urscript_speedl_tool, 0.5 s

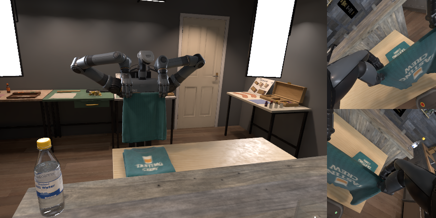R -209 307 1328, -3 99 13, 23 13 -96, 1, tips 19 42 121, 25 60 125, 6 59 124, -13 55 121. L -7 311 1380, -3 99 13, -23 -14 96, 2, tips 14 -41 121, 25 -58 124, 6 -61 125, -13 -54 121. Base. Camera 729, 1 28 96, 100 -3 0

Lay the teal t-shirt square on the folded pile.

speedl(in_tool([-0.016, -0.023, 0.039, 0.01, 0.00, 0.00]), a=5) # right
rq_move(255) # right
set_thumb([0.000, 0.000, 0.000]) # right
set_index([0.000, 0.000, 0.000]) # right
set_middle([0.000, 0.000, 0.000]) # right
set_ring([0.000, 0.000, 0.000]) # right
speedl(in_tool([0.015, 0.023, 0.039, -0.02, 0.00, 0.00]), a=5) # left
rq_move(255) # left
set_thumb([0.000, 0.000, 0.000]) # left
set_index([0.000, 0.000, 0.000]) # left
set_middle([0.000, 0.000, 0.000]) # left
set_ring([0.000, 0.000, 0.000]) # left
set_base([0.000, 0.000, 0.000])
